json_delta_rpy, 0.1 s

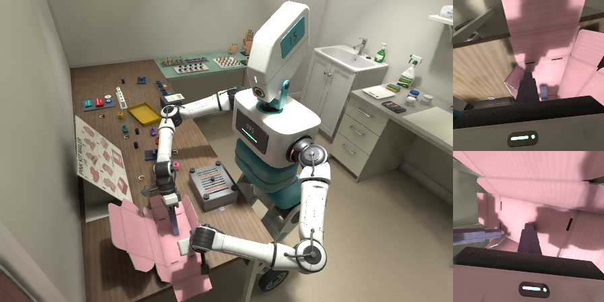R 492 39 16, 8 51 -86, -10 -85 -51, 0. L 462 140 35, -6 -46 -88, 99 -13 0, 0. Base. Camera 675 641 953, -43 -64 -64, -85 52 5

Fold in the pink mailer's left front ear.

{"left": {"position": {"x": 5.5, "y": 13.4, "z": 1.2}}}
